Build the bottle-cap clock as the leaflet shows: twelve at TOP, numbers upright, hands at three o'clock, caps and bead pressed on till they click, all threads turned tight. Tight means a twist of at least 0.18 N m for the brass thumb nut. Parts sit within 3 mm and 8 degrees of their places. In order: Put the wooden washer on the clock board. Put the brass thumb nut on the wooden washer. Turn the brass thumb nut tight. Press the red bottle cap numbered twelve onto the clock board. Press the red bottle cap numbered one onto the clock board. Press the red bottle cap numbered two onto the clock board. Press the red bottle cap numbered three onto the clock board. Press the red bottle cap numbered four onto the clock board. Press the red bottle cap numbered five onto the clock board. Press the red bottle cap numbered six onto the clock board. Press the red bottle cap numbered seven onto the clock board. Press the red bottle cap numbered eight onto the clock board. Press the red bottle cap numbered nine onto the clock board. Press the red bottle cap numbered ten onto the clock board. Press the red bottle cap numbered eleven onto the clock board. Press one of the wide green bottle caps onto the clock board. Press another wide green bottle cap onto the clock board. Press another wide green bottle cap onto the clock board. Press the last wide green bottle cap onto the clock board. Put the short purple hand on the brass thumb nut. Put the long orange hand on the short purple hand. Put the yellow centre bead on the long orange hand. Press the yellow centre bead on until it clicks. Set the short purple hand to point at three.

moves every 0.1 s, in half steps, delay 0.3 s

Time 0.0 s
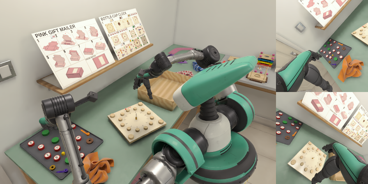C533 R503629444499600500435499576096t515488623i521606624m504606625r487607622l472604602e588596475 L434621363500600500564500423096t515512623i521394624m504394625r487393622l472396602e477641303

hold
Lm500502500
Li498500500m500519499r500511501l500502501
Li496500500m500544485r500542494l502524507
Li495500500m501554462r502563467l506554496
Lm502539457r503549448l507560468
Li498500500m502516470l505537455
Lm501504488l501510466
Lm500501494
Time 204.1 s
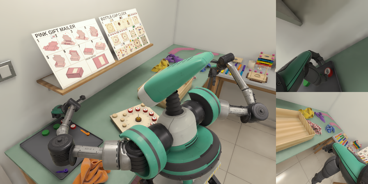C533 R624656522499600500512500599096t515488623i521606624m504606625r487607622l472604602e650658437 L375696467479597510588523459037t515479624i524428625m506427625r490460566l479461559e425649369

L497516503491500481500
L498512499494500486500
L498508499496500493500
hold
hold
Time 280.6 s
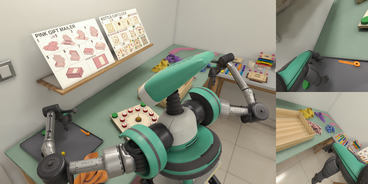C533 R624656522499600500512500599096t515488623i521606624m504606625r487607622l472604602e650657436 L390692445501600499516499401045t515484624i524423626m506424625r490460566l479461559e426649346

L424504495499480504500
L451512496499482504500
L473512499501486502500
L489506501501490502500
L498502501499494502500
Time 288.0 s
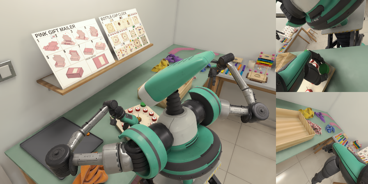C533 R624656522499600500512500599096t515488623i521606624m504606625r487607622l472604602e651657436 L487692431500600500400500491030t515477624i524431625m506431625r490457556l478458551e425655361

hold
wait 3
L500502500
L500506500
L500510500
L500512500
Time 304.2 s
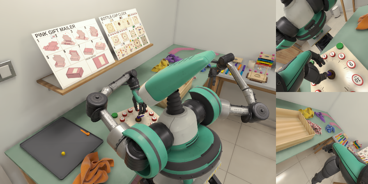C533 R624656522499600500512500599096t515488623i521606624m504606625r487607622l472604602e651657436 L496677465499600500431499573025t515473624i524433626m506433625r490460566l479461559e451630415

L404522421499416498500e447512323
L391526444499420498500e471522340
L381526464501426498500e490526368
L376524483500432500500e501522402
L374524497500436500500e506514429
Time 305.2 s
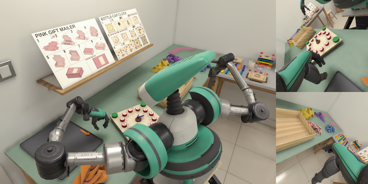C533 R624656522499600500512500599096t515488623i521606624m504606625r487607622l472604602e651657436 L441686439501600500419501442025t515473624i524433626m506433625r490460566l479461559e426635347

L456528508501476502500
L478524504499486502500
L493516502499492502500
L499508502
Le500494500
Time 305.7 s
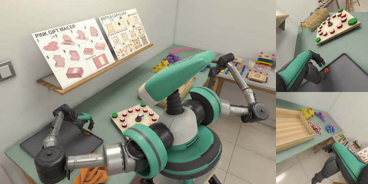C533 R624656522499600500512500599096t515488623i521606624m504606625r487607622l472604602e651657436 L421695441500600500441500419025t515473624i524433626m506433625r490460566l479461559e426638345

L502502501
hold
hold
hold
L498502499
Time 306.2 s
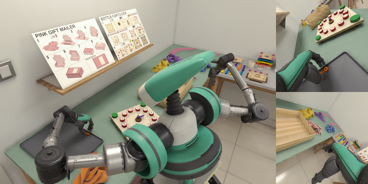C533 R624656522499600500512500599096t515488623i521606624m504606625r487607622l472604602e651657436 L421697441500600500443500418025t515473624i524433626m506433625r490460566l479461559e426638345

L498508499500498500500
L498510499
L500510500501498498500
L500510500
L500510500
L500508500
L500506500
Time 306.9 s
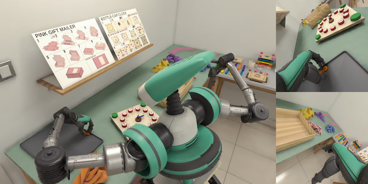C533 R624656522499600500512500599096t515488623i521606624m504606625r487607622l472604602e651657436 L421699441500600500444500417025t515473624i524433626m506433625r490460566l479461559e426639345

L500504500
L500504500
L500506500
L500500500
hold
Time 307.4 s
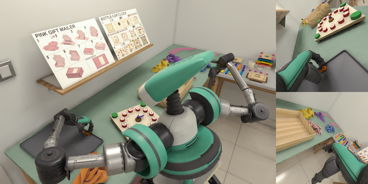C533 R624656522499600500512500599096t515488623i521606624m504606625r487607622l472604602e651657436 L421701441500600500444500417024t515473624i524434625m506433625r490460566l479461559e426639345

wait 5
L501498498
L499498498499500502500
L497498495
L496500493
L495500490500504500500
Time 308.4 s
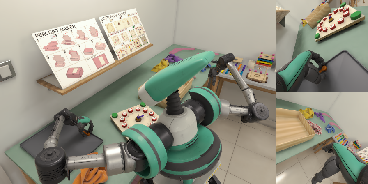C533 R624656522499600500512500599096t515488623i521606624m504606625r487607622l472604602e651657436 L421701441500600500444500417024t515473624i524434625m506433625r490460566l479461559e426639345

L495500490500506500500
L495500490502508501500
L495500490500510500500
L495500490500510500500
L494498492500508500500
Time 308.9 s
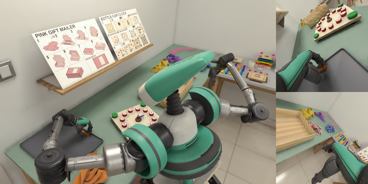C533 R624656522499600500512500599096t515488623i521606624m504606625r487607622l472604602e651657436 L419701439499600500441500419024t515473624i524434625m506433625r490460566l479461559e426640343

L495498495500506500500
L497500497500504500500
L501500502500504500500
L505500505
L505504505
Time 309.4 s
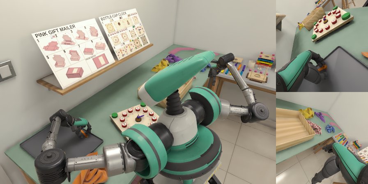C533 R624656522499600500512500599096t515488623i521606624m504606625r487607622l472604602e651657436 L418701437499600500435500424024t515473624i524434625m506433625r490460566l479461559e426640344

L503508503
L500508500
L500508500
L500508500
L500508500
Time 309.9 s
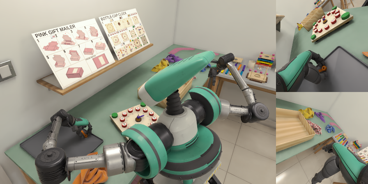C533 R624656522499600500512500599096t515488623i521606624m504606625r487607622l472604602e651657436 L419702438499600500434500425024t515473624i524434625m506433625r490460566l479461559e426641345

L500500500
hold
hold
hold
hold
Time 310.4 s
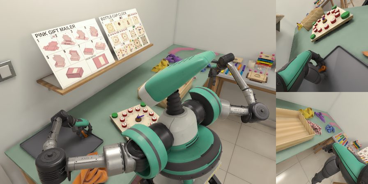C533 R624656522499600500512500599096t515488623i521606624m504606625r487607622l472604602e651657436 L419703438499600500434500424025t515473624i524434625m506433625r490460566l479461559e426641345

Lt500499501
Lt500497500i500504500m500503500
Lt500495500i500505500m500505500
Lt500494500i500506500m500505500
L500500500t500495500i500506500m500505500
Lt500495500i500506500m500505500
Lt500494500i500506500m500505500
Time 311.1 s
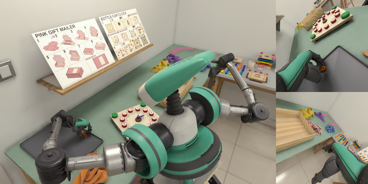C533 R624656522499600500512500599096t515488623i521606624m504606625r487607622l472604602e651657436 L419703438499600500435500424018t515470624i524438626m506437625r490460566l479461559e426641345

Lt500496499i499502499m500501499
Lt501491497i499503498m500503498r500500498l500500499
Lt501486495i499505497m499505497r500500497l501500497
Lt501486495r500500497
L500498500i498507498r500500497l501499497
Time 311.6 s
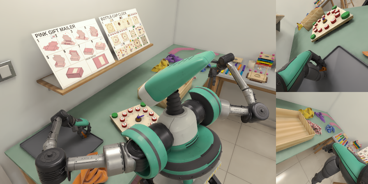C533 R624656522499600500512500599096t515488623i521606624m504606625r487607622l472604602e651657436 L419703438499600500434500424011t515468625i524442626m506441626r490460566l479461559e426641345

L500488500m500506497r500500497
L502474501t501489496r500500497l500500498
L510458503499502498500r500500497l500500498
L524448509
L549444518500502500500m500505498r500499497l500499498
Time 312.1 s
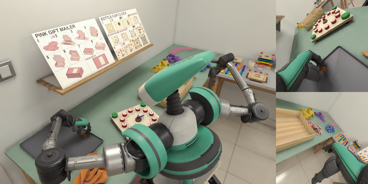C533 R624656522499600500512500599096t515488623i521606624m504606625r487607622l472604602e651657436 L419701438499600500435500424009t515466624i524442626m506441625r490460561l479460555e426641345

L571448527500502500500
L587456531500504500500e498474520
L594468533498506499500r500499499l500499499
L598474536498508499500
L598478536500508500500
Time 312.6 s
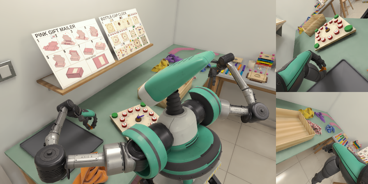C533 R624656522499600500512500599096t515488623i521606624m504606625r487607622l472604602e651657436 L431688443500600500433500426009t515466624i523442626m506441625r490459557l478459552e426638346

L598478536502510501500t500488497r500499499
L598480534501512498500e501476554
L598480536501514498500
L596480536500514500500
L598480536500516500500
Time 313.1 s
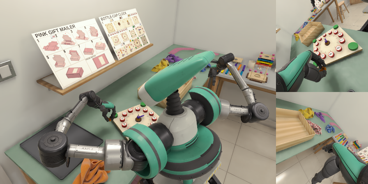C533 R624656522499600500512500599096t515488623i521606624m504606625r487607622l472604602e651657436 L457681453500600500427500431009t515466624i523442626m506441625r490458556l478458551e425632356

L596482536500518500500e517478578
L594490535500518500500e520480574
L588500534501520498500e523490573
L568512526502522499500
L545520517502520499500
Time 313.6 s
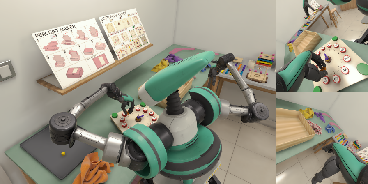C533 R624656522499600500512500599096t515488623i521606624m504606625r487607622l472604602e651657436 L483676463500600499418499443009t514466624i523443626m506441625r490458556l478458551e428626375

L523520509501516498500
L508516502500510500500
L501510498500506500500
hold
L500502500
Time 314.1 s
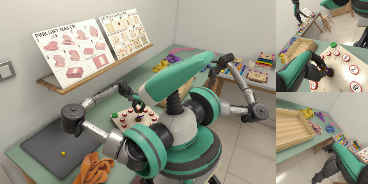C533 R624656522499600500512500599096t515488623i521606624m504606625r487607622l472604602e651657436 L497680469500600499409500458009t514466624i523443626m506441625r490458556l478458551e433627390

hold
hold
hold
L498502501502478501500
L495506505502460501500
L495506503500468500500
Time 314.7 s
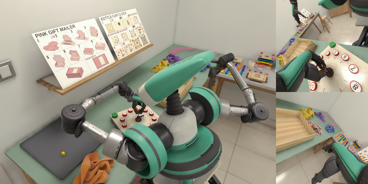C533 R624656522499600500512500599096t515488623i521606624m504606625r487607622l472604602e651657436 L497681469500600500409500459009t514466624i523443626m506441625r490458556l478458551e433628391

L498504499
L500502500
L500502500
hold
hold
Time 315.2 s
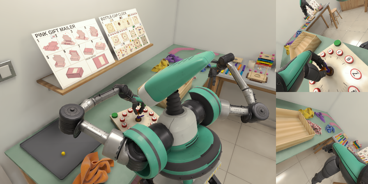C533 R624656522499600500512500599096t515488623i521606624m504606625r487607622l472604602e651657436 L496682469500600500419500442009t514466624i523443626m506441625r490458556l478458551e432626387

hold
L500500500
L502502501
L502504499
L501508498
L500510500e502494501
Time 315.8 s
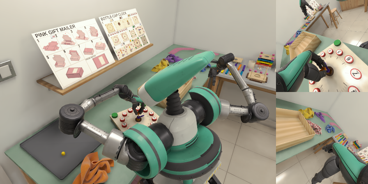C533 R624656522499600500512500599096t515488623i521606624m504606625r487607622l472604602e651657436 L496682469500600500419500442009t514466624i523443626m506441625r490458556l478458551e432626387

L500510500e502494501
L500510500
L500512500
L500512500
L500510500
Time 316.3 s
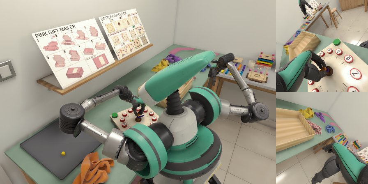C533 R624656522499600500512500599096t515488623i521606624m504606625r487607622l472604602e651657436 L496685469500600500418500442009t514466624i523443626m506441625r490458556l478458551e432625388

L500510500
L500510500
L500512500
L500498500
hold
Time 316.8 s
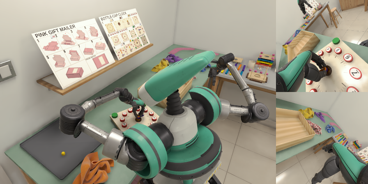C533 R624656522499600500512500599096t515488623i521606624m504606625r487607622l472604602e651657436 L496688469500600500418500442009t514466624i523443625m506441625r490458556l478458551e432627388

hold
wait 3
Lt501494498i500503499m500502499
Lt499500500i500501500m500501500
Lt500501500i500499500m500499500
Lt500501500i499498500m500498500
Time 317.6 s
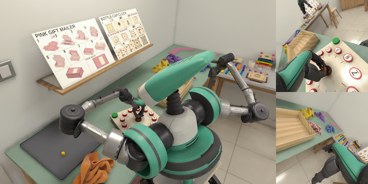C533 R624656522499600500512500599096t515488623i521606624m504606625r487607622l472604602e651657436 L496688469500600500418500442009t514466624i523443625m506441625r490458556l478458551e432627388

Lt500502500i500497500m500497500
Lt500502500i500497500m500497500
Lt501505500i500493500m500495500r500500503l501502502
Lt501503500r500501504l501502503
Lr500503504l500502506
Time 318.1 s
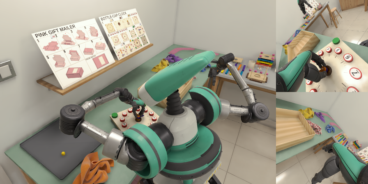C533 R624656522499600500512500599096t515488623i521606624m504606625r487607622l472604602e651657436 L496688469500600500418500442014t514469625i523440626m506439625r490458556l478458551e432627388

Lr500501505
L501494498r500501504
L501484498r500499503l501500502
L500478500r500500502
L500476500r500500502l500500502
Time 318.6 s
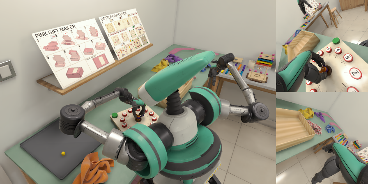C533 R624656522499600500512500599096t515488623i521606624m504606625r487607622l472604602e651657436 L496688469500600500418500442024t514473625i523434626m506434625r490460561l478461557e432627388

L500476500499500502500l500500501
L500476500
L500478500
L500484500
L500490500
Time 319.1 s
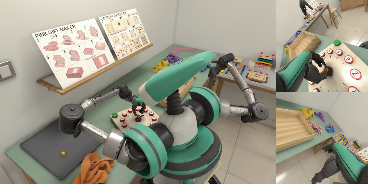C533 R624656522499600500512500599096t515488623i521606624m504606625r487607622l472604602e651657436 L496682469500600500418500442024t514473625i523433626m506434625r491460565l479461559e432625388

L500494500
hold
hold
hold
Lt500501500i500498500
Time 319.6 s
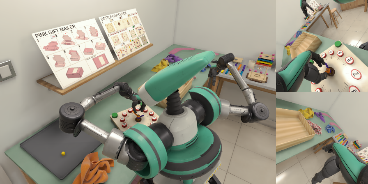C533 R624656522499600500512500599096t515488623i521606624m504606625r487607622l472604602e651657436 L496679469499600500418499442024t514473625i523433626m506434625r490460566l479461559e432624387

Lt500509501i499489502m500507496
Lt501523502i497475502m499519478
Lt501533499i495469499m500520462
Lt501529497i493474496m501513462
Lm501504476
Lm500502491
Lm500500495
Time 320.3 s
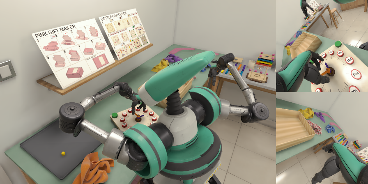C533 R624656522499600500512500599096t515488623i521606624m504606625r487607622l472604602e651657436 L496679469499600500418499442049t515495627i521408628m505453601r490460566l479461559e432624387

Lm500499496
Lt500499500i500502500
L495494496501498498500t500494501i500507501m500500499
L486490490501496498500t500489501i500512501e495494482
L470490481500494500500t499485500e489492466
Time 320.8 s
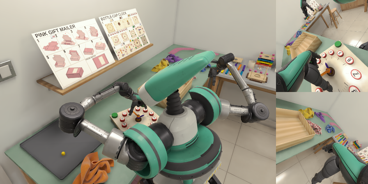C533 R624656522499600500512500599096t515488623i521606624m504606625r487607622l472604602e651657436 L496679469499600500418499442070t515512623i515396624m506456575r490460566l479461559e432624387

L454492472500494500500t499488500i499504498e483498449
L437498459500492500500t500488500i500506499
L423504451500492500500t500487500i500510499
L410512443500492500500t500488500i500512500
L399512440500492500500t500490500i500512500e486526402
